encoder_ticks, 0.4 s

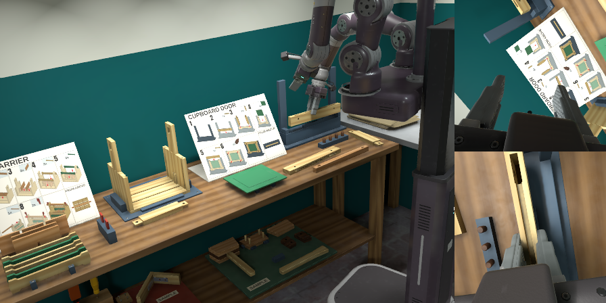R joints 19 74 10 61 32 41 -120, 550 -278 144, 9 34 -93, 97 -26 -1, 19. L joints 5 -14 41 144 -42 -46 -119, 356 109 414, 68 -41 -61, -10 77 -63, 66. Torso joints 868. Base. Camera -607 1481 832, 65 -65 -38, -73 -68 -9
2268,2890,2165,2741,2415,2519,683,19,2110,1892,2512,3683,1574,1530,690,66,868,0,0,2048

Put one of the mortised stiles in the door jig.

2264,2897,2161,2732,2404,2513,692,9,2110,1892,2512,3683,1574,1529,690,66,868,0,0,2048
